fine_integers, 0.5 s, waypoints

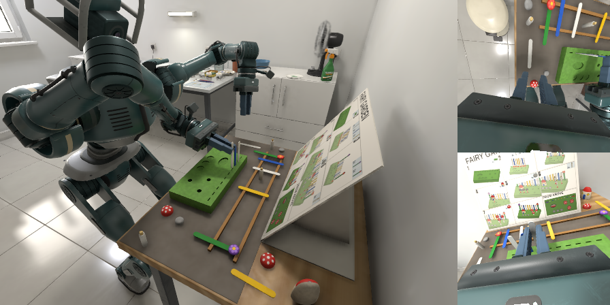R 441 36 105, 96 1 -26, 1 -100 0, 11. L 398 261 131, 11 -25 -96, -13 -96 24, 24. Base. Camera 671 -448 432, -37 76 -54, 90 44 0
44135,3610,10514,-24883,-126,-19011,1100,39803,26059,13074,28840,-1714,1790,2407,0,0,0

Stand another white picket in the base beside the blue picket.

44209,3567,9824,-24911,-138,-18984,0,39826,26069,13057,28839,-1712,1782,2407,4,-4,0
